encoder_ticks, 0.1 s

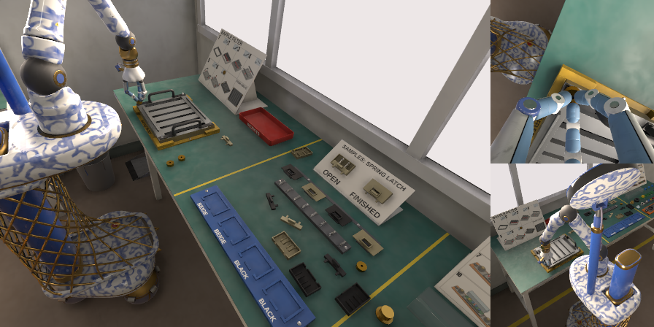R joints -47 29 -10 125 11 27 30, 347 233 62, 0 1 -100, 100 -1 0, 6, tips 0 -10 147, 10 6 147, -10 7 147. Torso joints 592. Base. Camera 148 -963 677, 42 63 -66, 85 -52 6
1508,2373,1936,3473,2173,2350,2386,6,0,-10,147,10,6,147,-10,7,147,592,0,0,2048

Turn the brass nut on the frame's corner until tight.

1430,2392,1848,3475,2273,2348,2656,8,0,-13,148,10,6,148,-10,5,147,591,0,0,2048
